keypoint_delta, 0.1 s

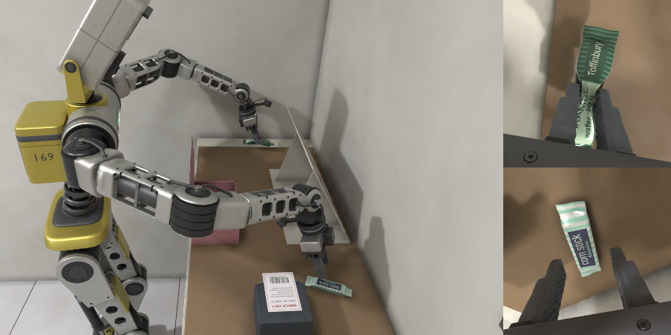R 223 733 727, 32 94 -10, 30 0 95, 44. L 65 740 1422, 34 94 0, 0 0 -100, 16. Base. Camera 808, 3 52 85, 100 -6 0

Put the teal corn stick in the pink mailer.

R503507495498500493503500508 L500500500500499504500499495
